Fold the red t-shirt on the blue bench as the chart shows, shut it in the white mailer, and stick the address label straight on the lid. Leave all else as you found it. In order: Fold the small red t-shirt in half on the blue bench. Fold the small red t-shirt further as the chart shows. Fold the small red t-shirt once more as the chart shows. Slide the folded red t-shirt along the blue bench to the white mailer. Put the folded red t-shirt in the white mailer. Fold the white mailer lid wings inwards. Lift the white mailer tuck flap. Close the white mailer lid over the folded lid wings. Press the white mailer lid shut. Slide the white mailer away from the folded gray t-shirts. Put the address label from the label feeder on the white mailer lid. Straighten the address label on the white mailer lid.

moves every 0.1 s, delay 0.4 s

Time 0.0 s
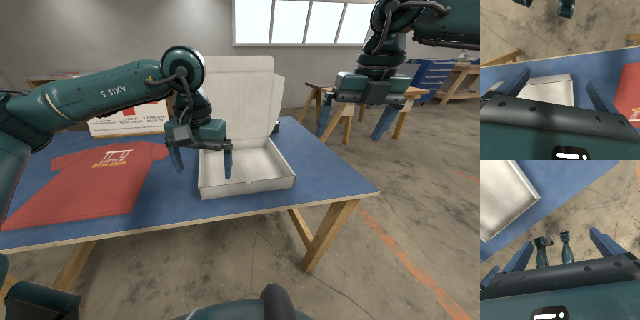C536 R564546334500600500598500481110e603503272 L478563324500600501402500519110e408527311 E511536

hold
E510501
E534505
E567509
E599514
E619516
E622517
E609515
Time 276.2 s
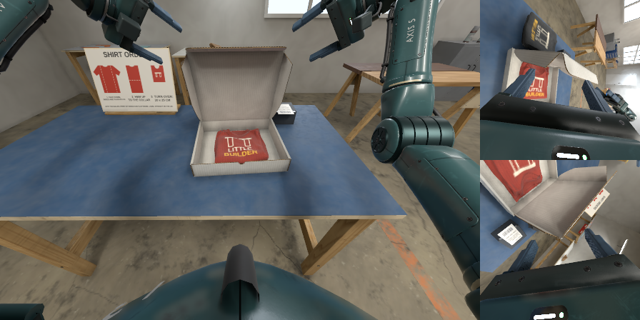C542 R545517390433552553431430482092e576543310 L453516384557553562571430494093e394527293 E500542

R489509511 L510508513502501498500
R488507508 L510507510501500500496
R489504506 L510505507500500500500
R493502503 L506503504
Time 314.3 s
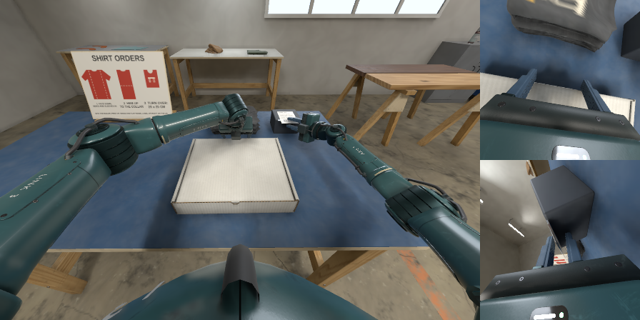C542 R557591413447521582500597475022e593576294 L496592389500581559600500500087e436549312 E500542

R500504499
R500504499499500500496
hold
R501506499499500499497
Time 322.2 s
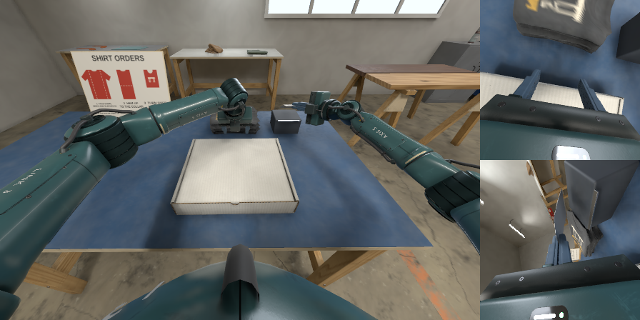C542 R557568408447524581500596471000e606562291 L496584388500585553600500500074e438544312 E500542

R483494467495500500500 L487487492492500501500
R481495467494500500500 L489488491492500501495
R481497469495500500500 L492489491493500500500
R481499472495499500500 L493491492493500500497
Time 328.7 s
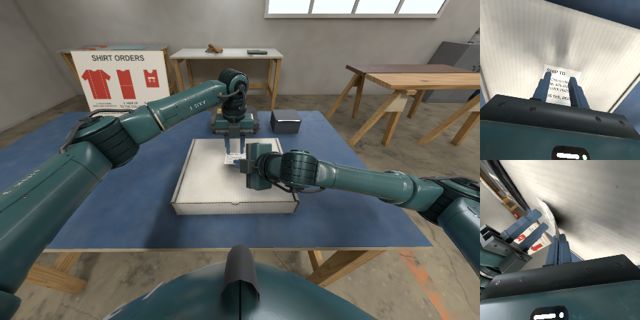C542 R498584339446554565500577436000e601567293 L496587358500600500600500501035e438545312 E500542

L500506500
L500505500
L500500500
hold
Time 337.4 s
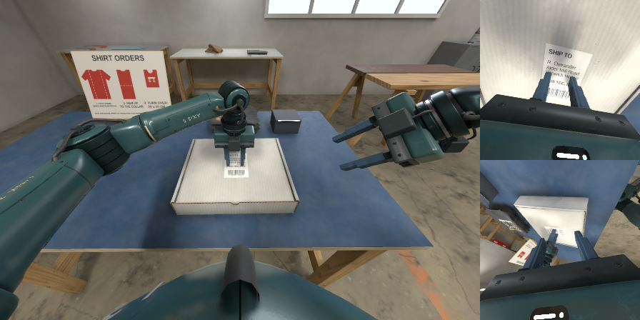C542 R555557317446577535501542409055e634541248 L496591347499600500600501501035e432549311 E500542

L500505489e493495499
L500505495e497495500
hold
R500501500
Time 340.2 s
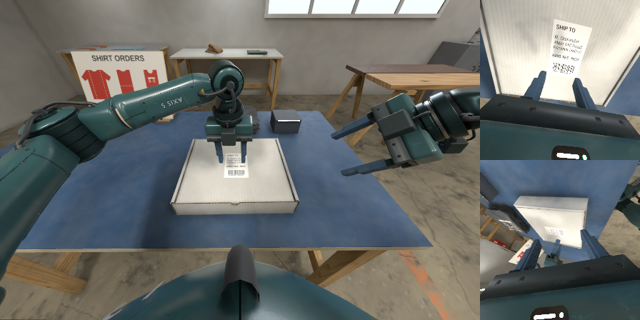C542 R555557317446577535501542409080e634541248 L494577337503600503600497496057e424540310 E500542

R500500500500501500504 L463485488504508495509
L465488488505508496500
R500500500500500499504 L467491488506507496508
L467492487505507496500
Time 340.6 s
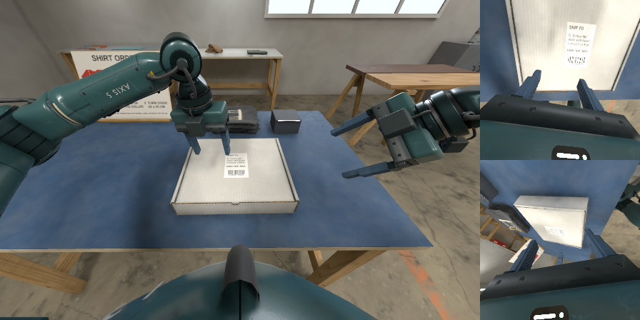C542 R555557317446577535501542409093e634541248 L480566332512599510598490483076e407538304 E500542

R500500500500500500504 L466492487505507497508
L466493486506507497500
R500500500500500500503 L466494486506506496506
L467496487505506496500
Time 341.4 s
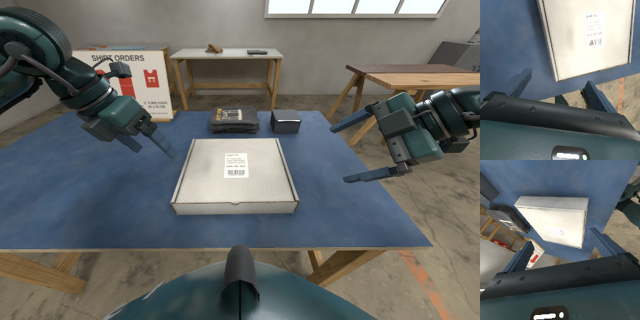C542 R555557317447577535500542409108e634541248 L450558321527593523590483460107e377540276 E500542

hold
L500500500500500500500
hold
hold
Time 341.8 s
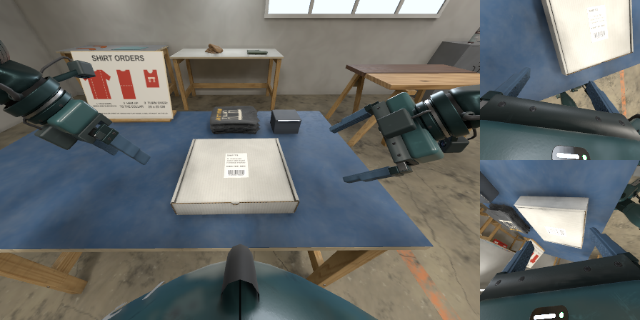C542 R555557317447577535501542409108e634541248 L440557317532591525587482453110e370541261 E500542

hold
hold
R500500499
hold
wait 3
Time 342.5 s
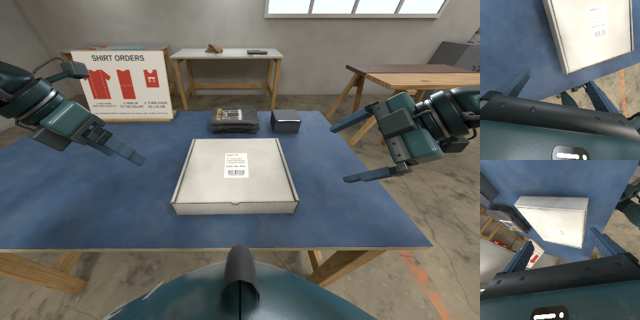C542 R555557317447577535501542409108e634541248 L439557316533591525586482453110e370541260 E500542

hold
hold
hold
hold
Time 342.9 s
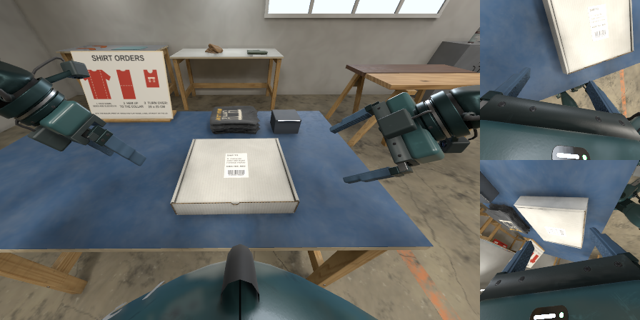C542 R555557317447577535501542409108e634541248 L439557316533591525586482453110e370541260 E500542

hold
hold
hold
hold
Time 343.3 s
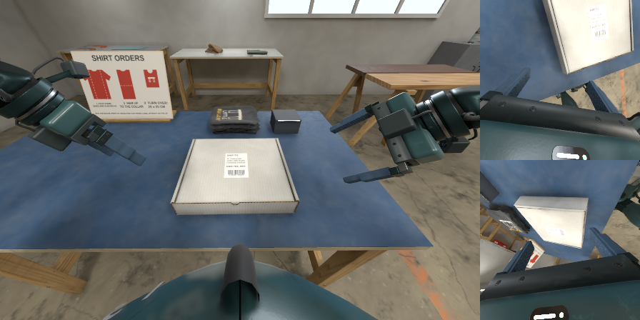C542 R555557317447577535501542409108e634541248 L439557316533591525586482453110e370541260 E500542

hold
hold
hold
hold
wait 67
done
